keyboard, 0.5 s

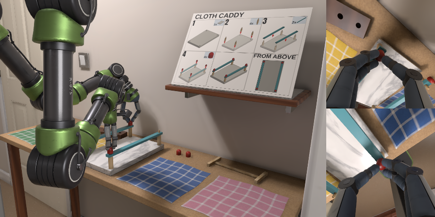R -195 384 975, 0 100 0, 37 0 -93, 4, tips 0 -11 145, 12 11 146, -12 11 146. L -157 384 1321, 0 100 1, 100 0 -8, 4, tips 0 11 146, 12 -11 148, -12 -11 148. Base. Camera 501, 0 24 97, 100 -1 0

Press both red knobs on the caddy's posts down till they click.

R> f1 s1 x3 L> a2 f2 x4 thumb 0 1 0 index 0 6 -3 middle 0 3 -3
